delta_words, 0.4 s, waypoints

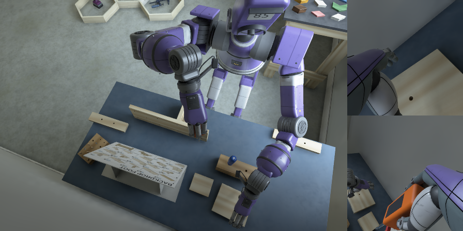R 31 673 275, 5 100 -3, 13 -4 -99, 35, tips 10 25 123, 20 74 125, 4 77 125, -13 76 122. L 210 1152 46, 0 100 0, 45 0 89, 96, tips 15 36 106, 21 -130 107, 4 -130 108, -13 -131 105. Base. Camera 1194, -7 91 41, 100 8 0

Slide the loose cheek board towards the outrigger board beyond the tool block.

R up 1 close 16t511549474i500470490m500481494r500499500 L left 2 down 22 away 1t500500500m500500500r500500500 B500500500
